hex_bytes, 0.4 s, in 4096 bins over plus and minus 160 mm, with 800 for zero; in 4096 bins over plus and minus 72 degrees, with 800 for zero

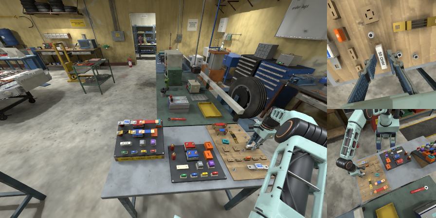R 617 651 462, 0 100 0, -6 0 100, 32. Base. Camera 691, 0 59 81, 100 0 0

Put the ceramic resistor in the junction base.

7FC804804800800800FFF800800800
